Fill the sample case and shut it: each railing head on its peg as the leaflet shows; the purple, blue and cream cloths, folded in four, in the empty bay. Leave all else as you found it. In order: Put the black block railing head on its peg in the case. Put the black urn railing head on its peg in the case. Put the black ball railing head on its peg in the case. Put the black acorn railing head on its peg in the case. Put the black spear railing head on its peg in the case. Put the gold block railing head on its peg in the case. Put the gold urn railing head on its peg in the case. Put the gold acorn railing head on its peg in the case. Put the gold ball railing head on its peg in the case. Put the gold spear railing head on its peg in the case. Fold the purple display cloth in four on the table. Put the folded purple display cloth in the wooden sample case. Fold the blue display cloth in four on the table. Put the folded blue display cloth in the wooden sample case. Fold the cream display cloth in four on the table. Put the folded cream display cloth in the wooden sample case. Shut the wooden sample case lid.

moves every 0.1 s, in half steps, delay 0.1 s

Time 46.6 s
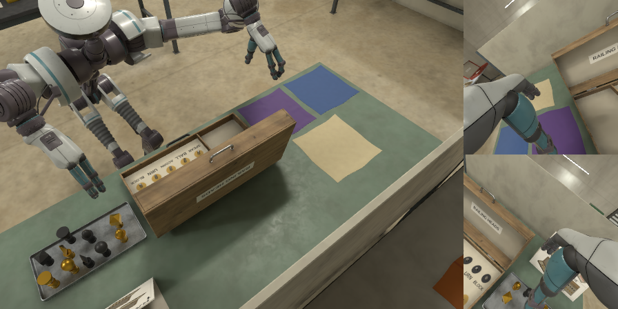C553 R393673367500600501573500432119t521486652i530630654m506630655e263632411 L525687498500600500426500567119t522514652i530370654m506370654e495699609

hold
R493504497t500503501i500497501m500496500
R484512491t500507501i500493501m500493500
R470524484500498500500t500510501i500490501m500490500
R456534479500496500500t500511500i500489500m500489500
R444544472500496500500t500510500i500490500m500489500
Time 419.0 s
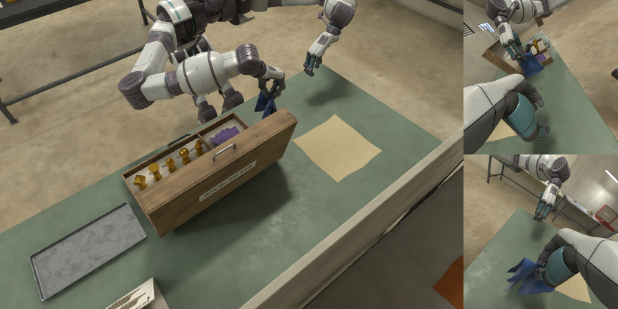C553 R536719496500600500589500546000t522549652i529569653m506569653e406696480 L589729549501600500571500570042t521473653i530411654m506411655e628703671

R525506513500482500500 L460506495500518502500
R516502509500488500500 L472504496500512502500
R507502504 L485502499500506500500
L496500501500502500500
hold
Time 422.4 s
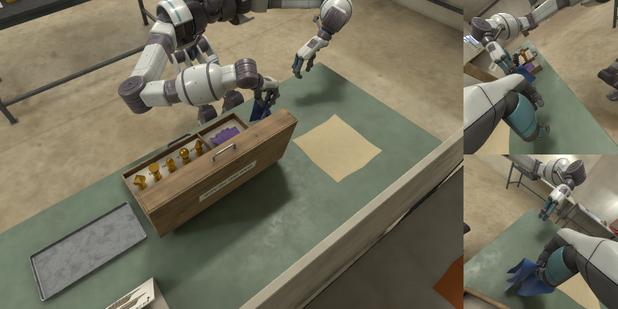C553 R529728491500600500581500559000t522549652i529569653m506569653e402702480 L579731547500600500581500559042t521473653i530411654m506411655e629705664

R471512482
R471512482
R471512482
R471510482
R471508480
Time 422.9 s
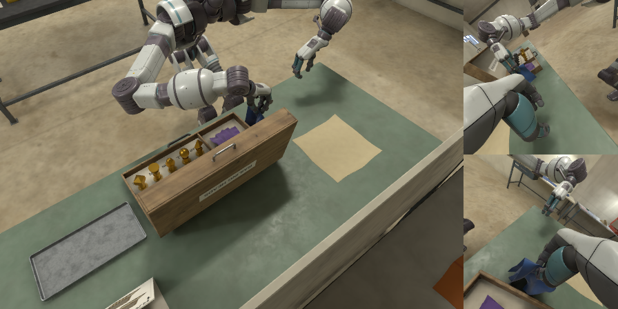C553 R521732486500600500581500559000t522549652i529569653m506569653e395704482 L579731547500600500581500559042t521473653i530411654m506411655e629705664

R471510482e475500508
R471512482e475496508
R471512480
R473514482
R473514482
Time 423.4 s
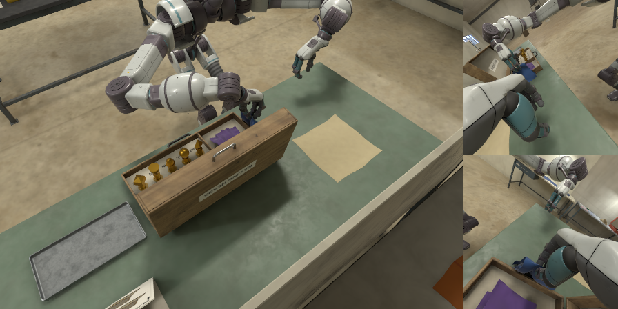C553 R513735480500600500581500559000t522549652i529569653m506569653e387704484 L579731547500600500581500559042t521473653i530411654m506411655e629705664

R473514482
R473514482
R473516482
R473516482
R473516482
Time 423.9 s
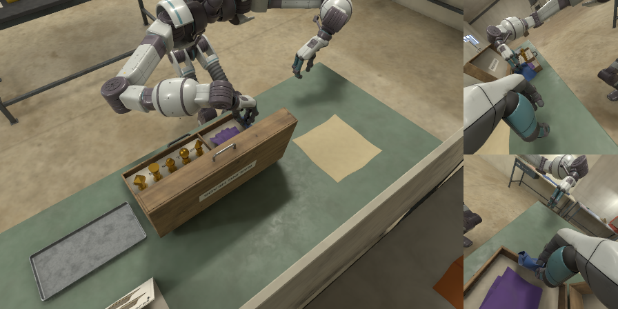C553 R506739475500600500581500558000t522549652i529569653m506569653e382706486 L579731547500600500581500559042t521473653i530411654m506411655e629705664

R473516482
R473516482e483496506
R476518483
R475518481
R473516482
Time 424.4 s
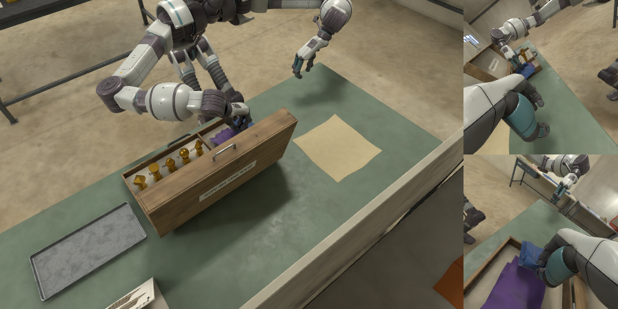C553 R499743470500600500581500559000t522549652i529569653m506569653e376707488 L579731547500600500581500559042t521473653i530411654m506411655e629705664

R473518482
R476518483
R477518483
R480514484
R481514488
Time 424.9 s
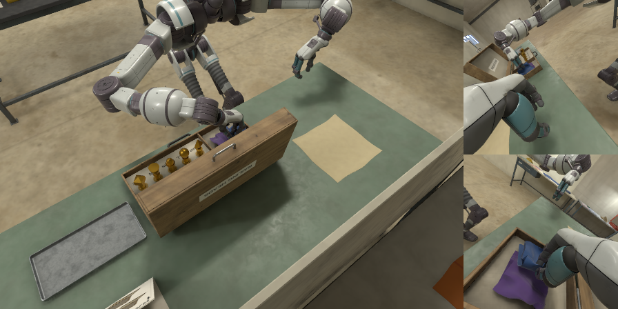C553 R492748465501600500581500559000t522549652i529569653m506569653e372708490 L579731547500600500581500559042t521473653i530411654m506411655e629705664

R483512490
R488510491
R492506494
R495504495
hold
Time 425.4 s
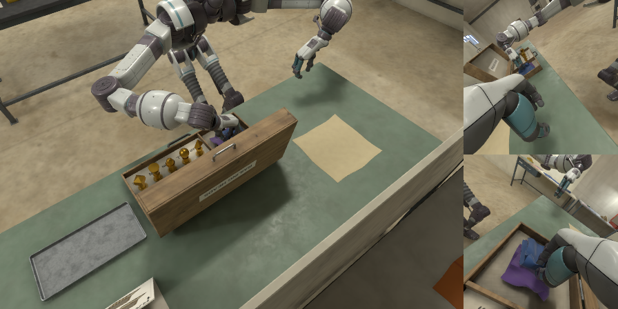C553 R489751463501600500581500559000t522549652i529569653m506569653e370709491 L579731547500600500581500559042t521473653i530411654m506411655e629705664

R498502500
hold
R500500500
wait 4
R498500499t502517494i501489496m500495498
R495500497t501506498i501497499m500501500
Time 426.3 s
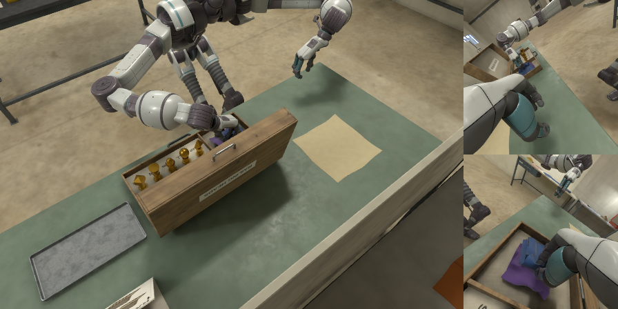C553 R488751462500600500581500559000t522549652i529569653m506569653e369709491 L579731547500600500581500559042t521473653i530411654m506411655e629705664

R495500495t500493501i501506501m500507501
R493500496t499488502i500510502m500509501
R490500494t499486502i500510502m500509501
R490500492t499491501i500506500m500504500
R490500494t500497500i500501500e498490500
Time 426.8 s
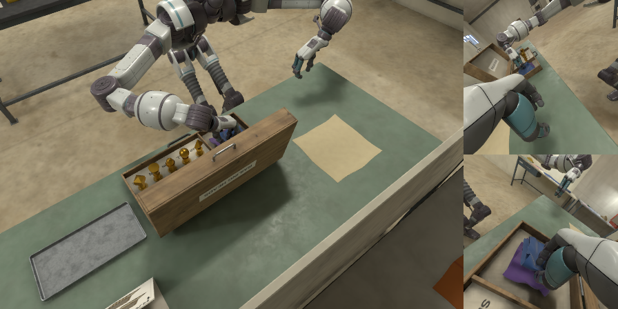C553 R486751461500600500581500559018t521539653i530578655m506578655e368709492 L579731547500600500581500559042t521473653i530411654m506411655e629705664

R492500494
R495500495t500501500
R495502497
hold
hold
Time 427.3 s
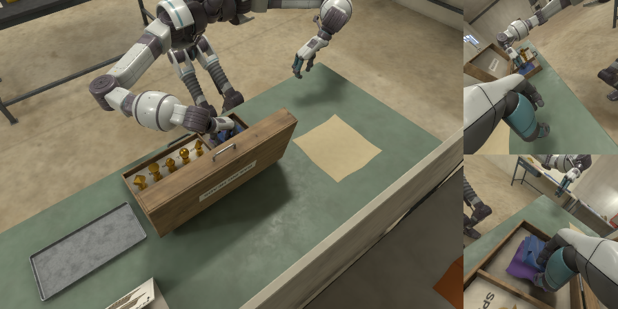C553 R484751460500600500581500559022t521537653i530579655m506579654e367708492 L579731547500600500581500559042t521473653i530411654m506411655e629705664

hold
R502484501 L506498499500496500500
R504468501 L512496497500492500500
R505448503 L519494495500486500500
R510436506500502502500 L525492494500480500500
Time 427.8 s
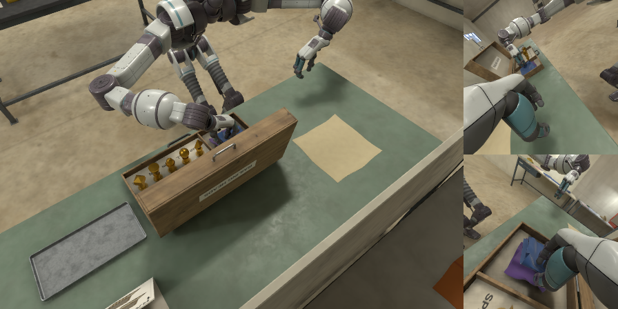C553 R485747460500600500581500559022t521537653i530579655m506579654e368707492 L581730547500600500578500562042t521473653i530411654m506411655e629705665

R531432519500512500500 L530492489500476500500
R550442529500518500500e518480490 L529494485500474500500e500488508
R536468522500514500500 L520496487500482500500
R514488507
R500500500
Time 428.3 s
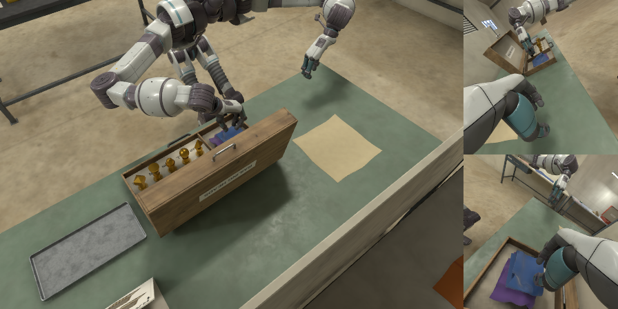C553 R493733465500600499586501550022t521537653i530579655m506579654e372703490 L587728544499600501565500576042t521473653i530411654m506411655e629703667

hold
hold
R500500500
L500500502
L500500502
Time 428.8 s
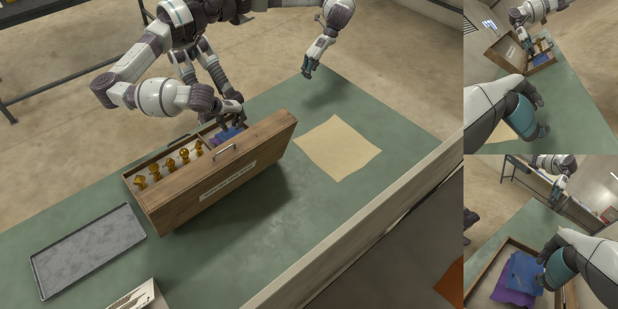C553 R492733465500600500586500550022t521537653i530579655m506579654e371703490 L587728544500600500566500575042t521473653i530411654m506411655e629703667

hold
hold
R533494519500514500500t500499500i500501500m500501500 L514500489500488500500
R567488540500528500500t500495500i500505500m500505500 L526500480500474500500
R582484551500534500500t500492500i500508500m500508500e526488488 L533500476500468500500
R581484549500536498500t500491500i500509500m500509500e530484487 L533500474500470500500
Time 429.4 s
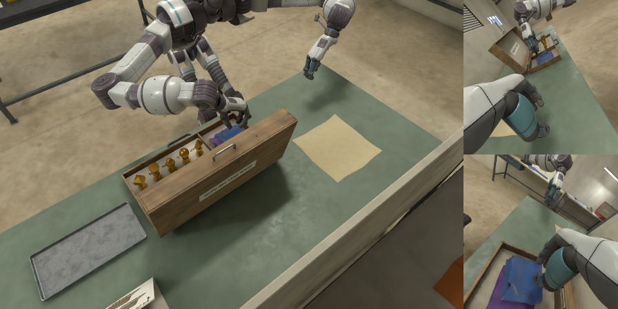C553 R499732468500600500591500541024t521536653i530580655m506581654e374703489 L590728542500600500558500581042t521473653i530411654m506411655e629703667

R579484547500534498500e536484486 L528498471498470499500
R576488544500534498500 L528500469498468499500
R576490534500534498500 L528500469500468498500
R573496524500534498500 L527504467500470500500
R571498512500534498500 L526504463500470498500
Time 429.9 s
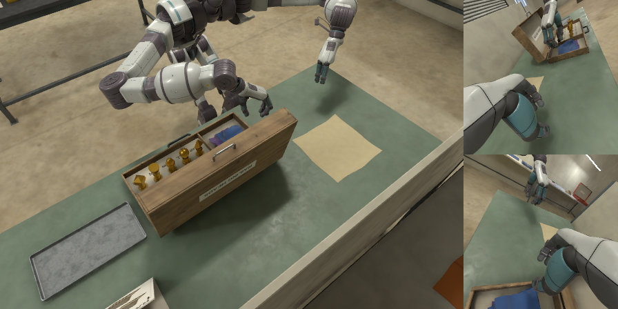C553 R520728480499600500599501510042t521527653i530589655m506589654e385699485 L598728535499600501532500595042t521473653i530411654m506411655e629701666

R569502505500536498500e552486484 L528506461500470498500
R565504495500534498500e550486486 L527506457498470499500e501494471
R563506487498534499500e556490487 L525508455498470499500
R561506482498534499500e557492489 L524506453500468498500
R559512482500534498500e559492490 L523512449500468498500
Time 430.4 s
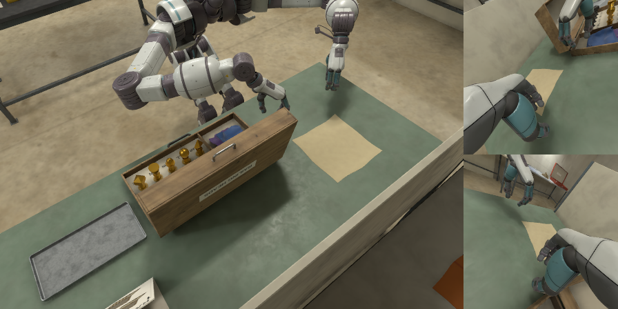C553 R538729481499600500598501478042t521527653i530589655m506589654e400696481 L606730524499600500505500600042t521473653i530411654m506411655e629700659

R559512478500534498500 L522512446500470498500
R560512476498536499500 L522512444500470498500
R562512475498536499500 L524512443500470498500
R564512475498534499500 L525514441498468499500
R566516466498534499500e576496499 L528518436498468499500
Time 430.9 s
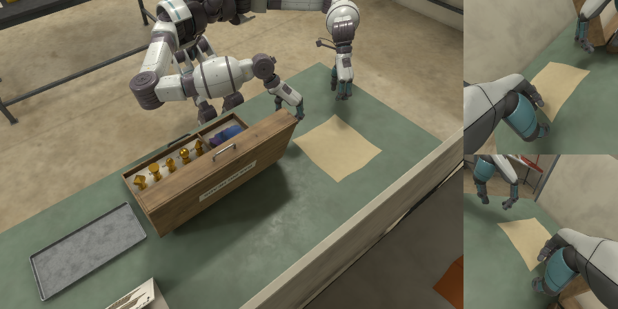C553 R554732475500600501586500448042t521527653i530589655m506590654e417695479 L612733510499600501476499597042t521473653i530411654m506411655e628700645

R568522457498534500500e582496501 L529522430500470498500
R569528445498530500500e581504504 L532528425500472498500e483500428
R569534433498526499500e578510507 L535532422500476498500e481502426
R560538424498520499500e570514508 L538532424500480498500e479508429
R554540424498516499500e562516510 L535534428500484498500e478512433
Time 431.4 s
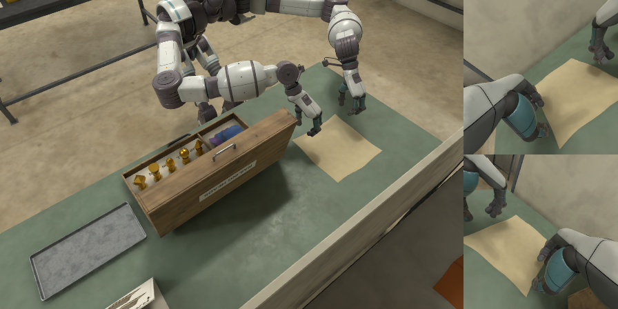C553 R572738463500600501567501426042t521527653i530589655m506590654e438696479 L621739491499600500451499587042t521473653i530411654m506411655e624701627

R548536431498512499500e556516510 L531530437497488497500e479510443
R540528441498508499500e545512510 L525524447497492497500
R527522457498506499500 L518518463498494499500
R518514471 L511514477500496498500
R509508486498502500500 L506508488500498498500
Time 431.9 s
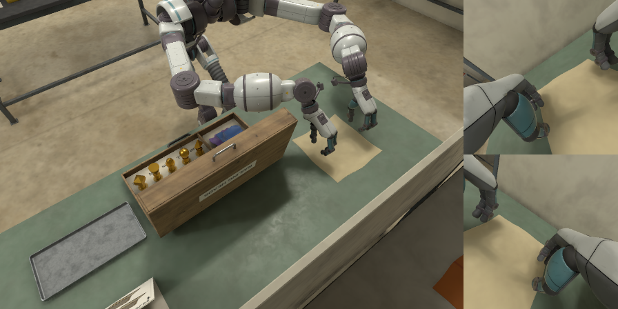C553 R584747447500600501560501420042t521527653i530589655m506590654e453699482 L629746476499600500442500582042t521473653i530411654m506411655e619703612

R503502495 L501502496
hold
hold
hold
hold
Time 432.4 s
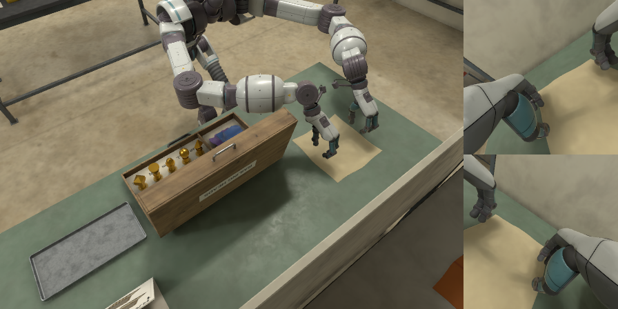C553 R585748445500600500559500419042t521527653i530589655m506590654e454700483 L630747474500600500441500581042t521473653i530411654m506411655e618704611

hold
R500500498 L500500498
hold
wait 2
R500504500 L498504500
R498510499 L498510500
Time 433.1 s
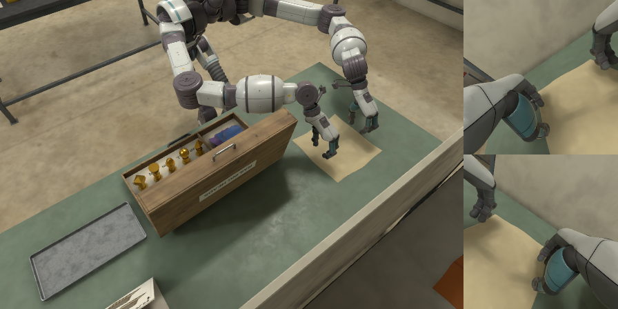C553 R585748445500600500559500419042t521527653i530589655m506590654e454700483 L630747474500600500441500581042t521473653i530411654m506411655e618704610

R498518499500502500500 L500518498500502500500
R497524497 L500524498
R498530499500502500500 L498528499500502500500
R495532497500504500500 L498530499500502500500
R495528497 L498528499500502500500
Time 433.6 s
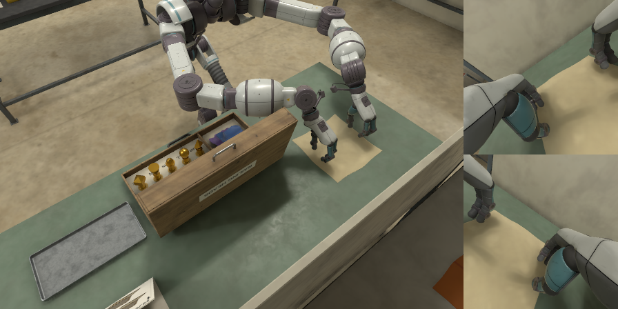C553 R584754444500600500557500418042t521527653i530589655m506590654e454703482 L629753474500600500443500582042t521473653i530411654m506411655e618706611

R498524499 L498526499
R500520500 L500520498
R500518500e498502500 L500516500
R500512500 L500512500
R500508500 L500512502m500499500
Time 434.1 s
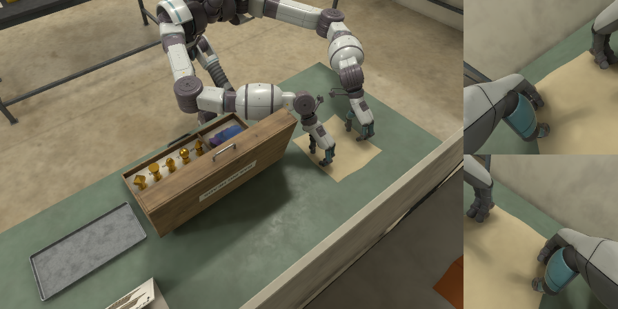C553 R584759444500600500557500418042t521527653i530589655m506590654e453706483 L629758473500600500443500582042t521473653i530411654m506411654e618709610

hold
hold
Ri500500499
Rt501499500 Lt500501501
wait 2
Rt501501500m500499500 Lt500499500m500501500
Rt500505500i500496500m500495500 Lt500496500i500504500m500505500
Rt500508500i500493500m500492500 Lt500492500i500508500m500508500
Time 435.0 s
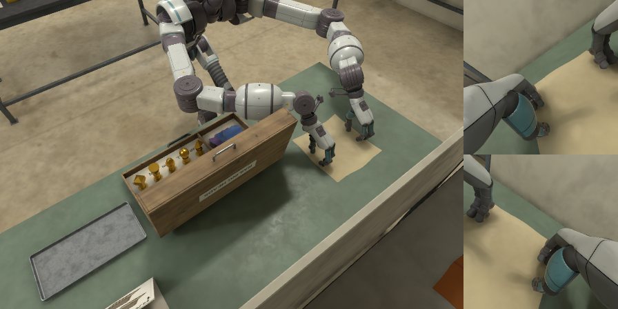C553 R584759444500600500557500418042t521527653i530589654m506589654e454705483 L629758473500600500443500582041t521472653i530411654m506411654e618710610

Rt500510500i500490500m500490500 Lt500495500i500510500m500510500
Rt501504499i500499500m500499500 Lt500495500i500504500m500504500
Rt502514496i500493498m500496498 Lt500495500i500504500m500504500
Rt503523493i500487496m500493497
Rt502523493i500485496 Lt500499499i500499500m500500501
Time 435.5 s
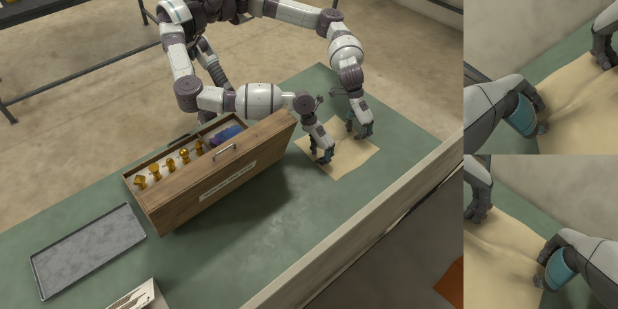C553 R584759444500600500557500418024t521537652i530582654m506581654e454705483 L629758473500600500443500582027t521467654i530420654m506420654e618710610

Rt501514496i500491498 Lt501490497i500506498m500503499
Ri499495499m500496500 Lt502481495i500511497m500506498
Rt500504499 Lt502478494i500514496m500507497
Rt500502500i500496499
Rt500498502i500498500m500500501 Lt501495499i500503499m500502500
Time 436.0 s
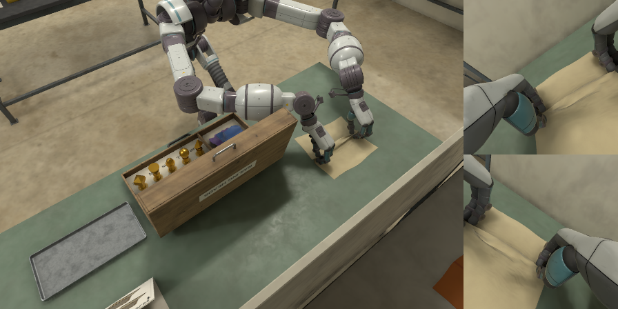C553 R584760444500600500557500418000t523554648i529571652m506572652e453706483 L629759473500600500443500582001t522450649i530431652m506427652e618710610

Rt500495503i500501501 Lt500501501i499501501m500499502
Rt500494503m500501502 Lt500503502i500499501
Rt499494502i500503501 Lt499505502
Rt499495501i500503501m500501501 Li500498501
Rt499495502 Lt499505501m500499501
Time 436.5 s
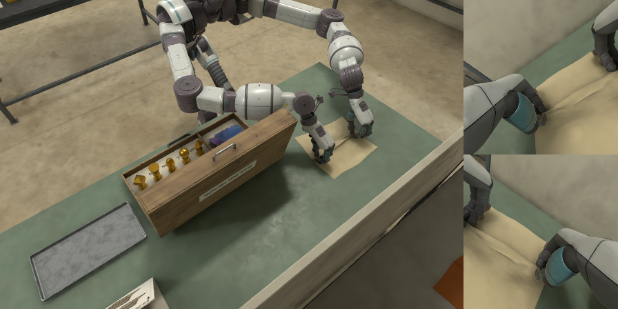C553 R584760444500600500557500418003t522548651i529572653m506572653e453706483 L629759473500600499443501582002t522452651i530430653m506428653e618710611

Li500498501
Rt500496501i500502501 Lt500505501i500497501m500499501
Rm500501501
Rt500498501i500500501 Lt500502501i500498501
Rt501507498i500495499m500498499 Lt501494499i500504499m500502500
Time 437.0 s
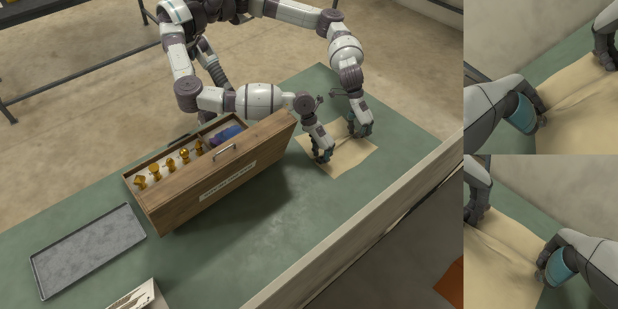C553 R584759444500600500557500418008t522545652i529574654m506573654e453705483 L629759473500600500443501582007t522455651i530429653m506428653e618710611

Rt502516495i500489497m500495498 L500508500t501485496i500509497m500505499
Rt502522492i500486495m500492497 Lt502480492i500513495m500507497
Lt502482493i499512496
Ri500489496 Li499512496m500504499
R500504500t502516494i500488496m501497499
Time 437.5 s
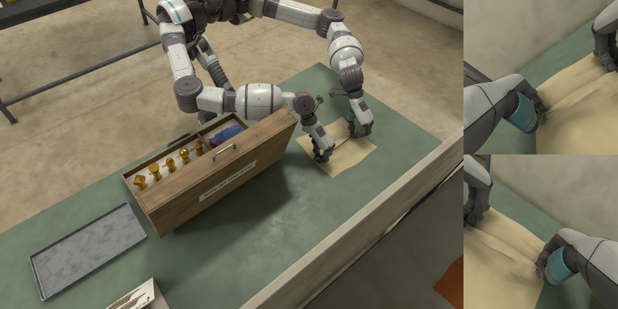C553 R584760444500600500557500418000t522553650i530570653m506567652e453706483 L629759473500600500443501582000t522451651i530432653m506434651e618710611

Lt502482493i500513495
Ri499487495m501496499 Lt502481493m501503499
Rt502517493
R502504500500500500500 Li500514495m500504499
Ri499486495m500496498 Lt502481493
hold
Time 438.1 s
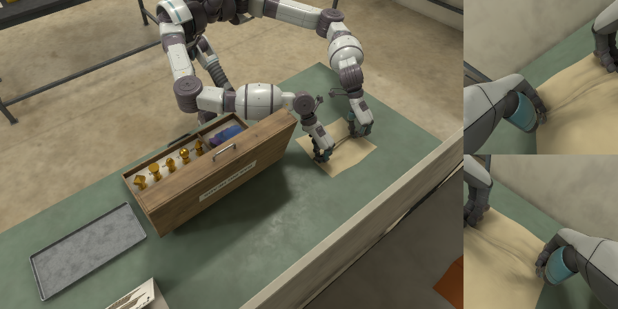C553 R584760444500600500557499418000t522553651i530570653m507566652e453706483 L629759473500600499443501582000t523451651i530432653m506435652e618710611

Lt501479492i499514494
Li498515494m501504498
hold
hold
hold
L502508500
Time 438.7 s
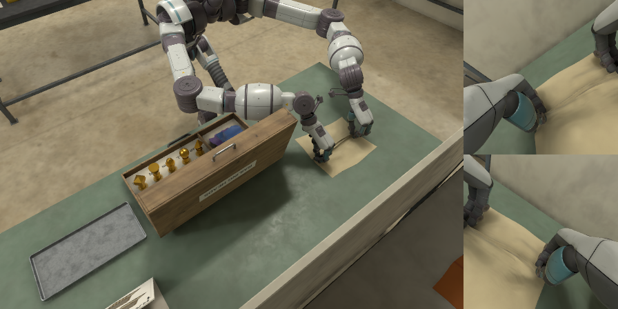C553 R584759444501600500557499418000t522553651i529569654m506566652e453706483 L629758473500600499443501582000t522451652i529432654m506436652e618710611

R500502500 L502506500
R500498500 L502502500e500494502
R502492500 L500494500e500492502
R502484500 L500488500e500492500
R502478501m500496499 L500482500e500490500
R500478502 L498478500e501486498
R502478501 L498476499
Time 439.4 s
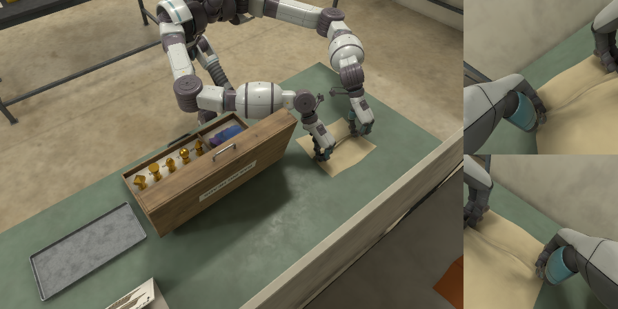C553 R584757444500600500557500418000t522553651i529569654m506566652e453704483 L629756473500600500443500582000t522450652i529432654m506436652e618708610

R502478500t502518493m500496498 L500478498
R502476500 L500478498
R500484502i500486495 L498482500
R500490502m500495498 L498488499
R502492500t502518492i500485494 L500492498
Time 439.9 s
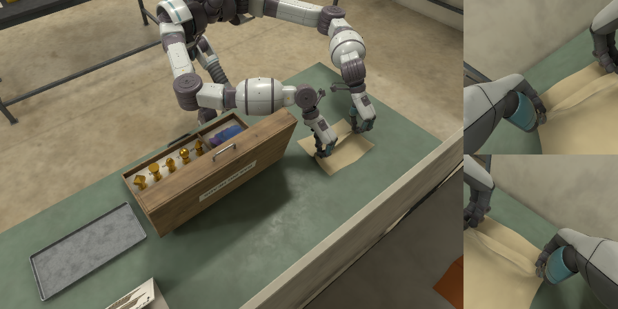C553 R584751444500600500557500418000t522553651i529569654m506565653e454702482 L628751473500600500443500582000t522450652i529432654m506436652e618705610

Rt502519492
R500500500
hold
hold
R500504500 L500502500i500516494
R500506500 L500504500
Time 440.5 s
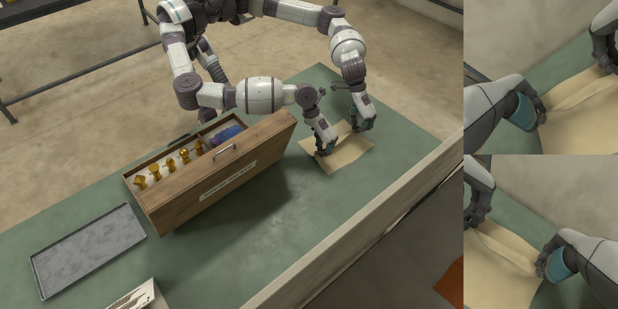C553 R585750444500600500557500418000t522553651i530569654m506565653e454701482 L628749473500600500443500582000t522450652i529432654m506436652e618705610

R498510500 L500506500
R498512500 L500508500t502478491
R496516501 L500510500m500504498
R497516503e496500499 L500510500
R499516502 L500508500
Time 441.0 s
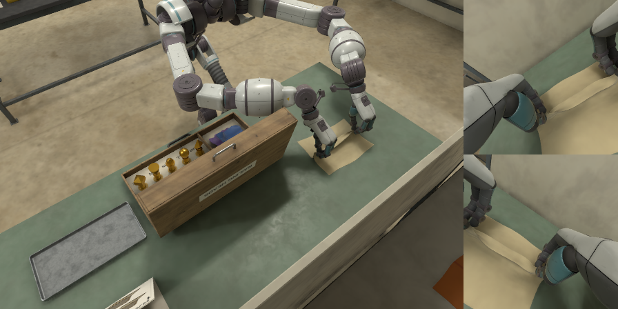C553 R584753444500600500557500418000t522553651i530569654m506565653e453703482 L628751473500600500443500582000t523451652i530432654m506436652e618706610

R499512502 L500508500
R498510500
R500506500 L500504500
L500502500
hold
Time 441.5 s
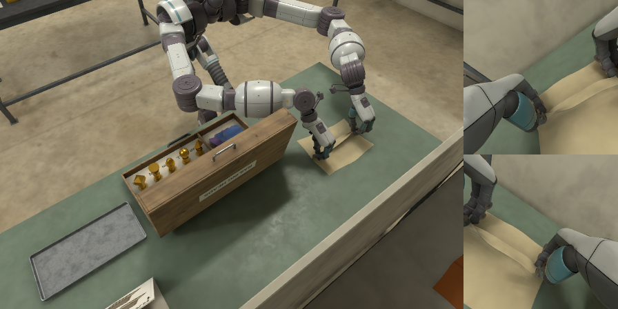C553 R584756445500600500557500418000t522553651i530569654m506565653e453704482 L628753473500600500443500582000t523451652i530432654m506436652e618706610

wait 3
Rt502518492
Rt501508496i499494497m500503500
Rt500487501i499510500m500514501
Rt499473503i499521501m500520502
Rt500470503i500520501m500517501
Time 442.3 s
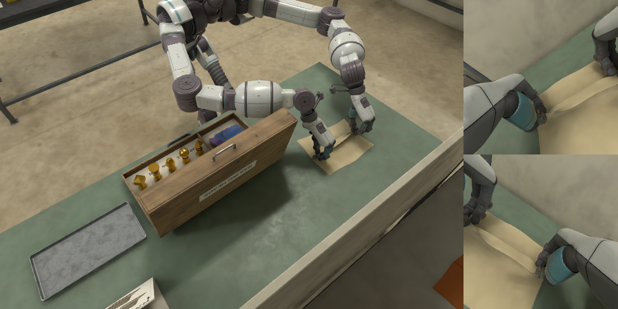C553 R584756445500600500557500418003t522549651i530573653m506572653e453704482 L628753473500600500443500582000t523451652i530432654m506436652e618707610

Rt499481501i500515501m500515501
Ri500505500
hold
hold
hold
hold
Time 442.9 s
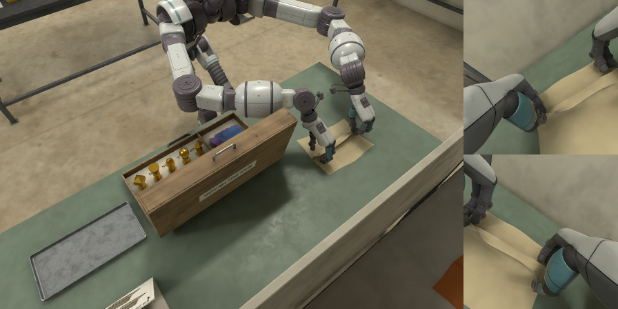C553 R584756445500600500557500418046t521524653i530591655m505591655e453704482 L628753473500600500443500582000t523450652i530432654m506436652e618707610

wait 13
R498504500498500499500
R498506500
R500510500495500497500
R500510500493500496500
R498512500493500496500
R498510500495500497500
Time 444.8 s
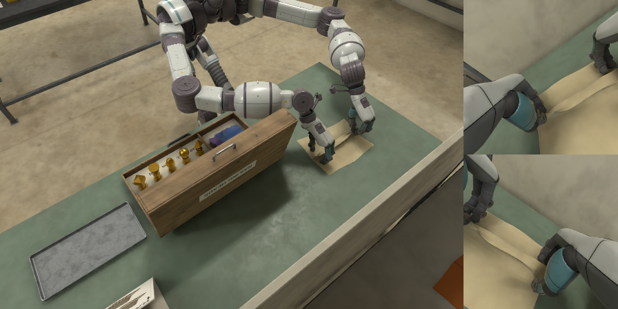C553 R584758445503600496557495418046t521524653i530591655m505591655e451705482 L628753473500600500443500582000t523450652i530432654m506436652e618707610

R500508500497500497500
R500506500498500499500
hold
Rt500501501
hold
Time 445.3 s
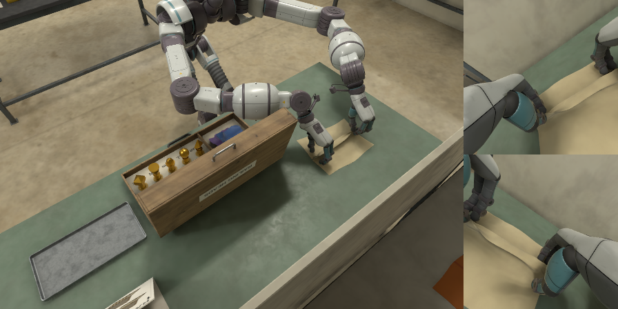C553 R583759445505600493556492418046t521525653i530591655m505591655e450706482 L628753473500600500443500582000t523450652i530432654m506436652e618707610

hold
R501508498t500504500i500496500m500496500
R503508497t500507500i500493500m500493500
R503508495t500510500i500490500m500490500
R505508495t500506500i500495500m500495500
R505508495t500506500i500495500m500495500
